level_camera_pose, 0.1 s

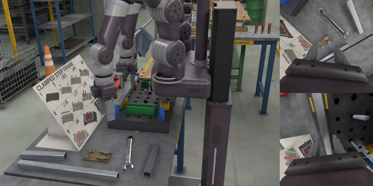R -79 557 1348, 0 100 0, 98 0 -22, 41. L -133 494 941, 1 100 1, 48 0 -88, 51. Base. Camera 643, -1 40 91, 100 3 0
R480639587500600500598500478041 L467624485501600501548500412051 B500500500

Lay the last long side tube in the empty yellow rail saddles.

R479632589499600500596501472041 L460629480500600500535500406049
